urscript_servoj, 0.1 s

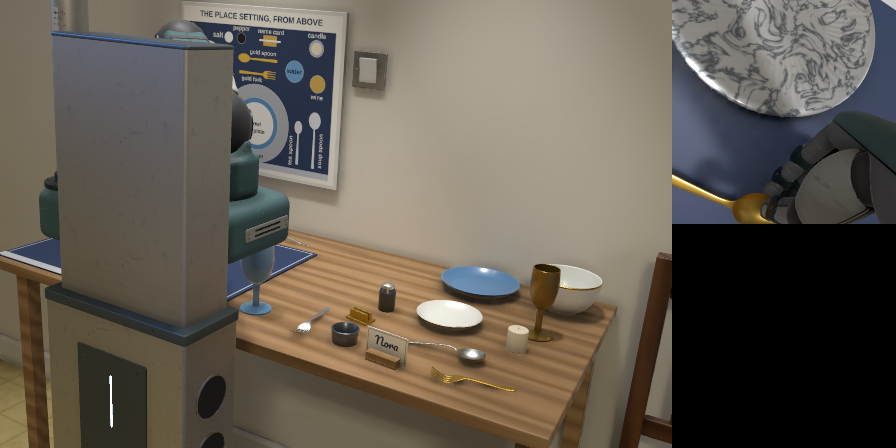R joints -50 67 62 51 -111, 501 455 53, 56 -19 -81, -77 25 -59, 0, tips 15 39 124, 21 52 125, 4 53 125. Torso joints 668. Base. Camera -804 -706 583, 84 46 -29, 50 -87 6
servoj([-0.8736, 1.1778, 1.0756, 0.8916, -1.9426])
rq_move(255)
set_thumb([0.015, 0.039, 0.124])
set_index([0.021, 0.052, 0.125])
set_middle([0.004, 0.053, 0.125])
set_torso([0.668])
set_base([0.000, 0.000, 0.0000])

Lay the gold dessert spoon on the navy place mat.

servoj([-0.8726, 1.2193, 1.0576, 0.8619, -1.9260])
set_thumb([0.016, 0.047, 0.121])
set_index([0.020, 0.046, 0.123])
set_middle([0.004, 0.052, 0.125])
set_base([0.000, 0.000, -0.0001])
